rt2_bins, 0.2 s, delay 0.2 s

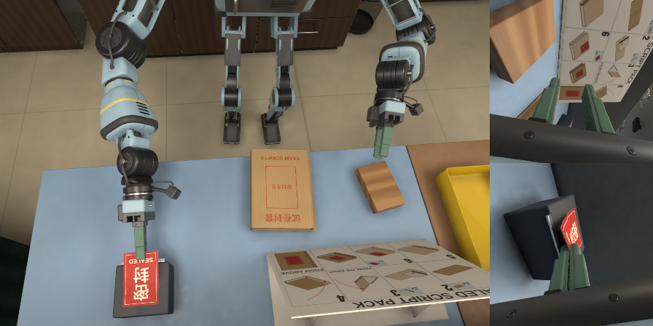R 846 -322 95, 95 6 -29, 29 2 96, 0. L 608 264 120, 92 -19 -35, 34 -7 94, 30. Base. Camera 983 -119 882, -42 4 -91, 2 100 3

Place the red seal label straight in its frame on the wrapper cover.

0 136 128 141 128 128 128 255 128 128 128 128 128 128 185 128 128 128
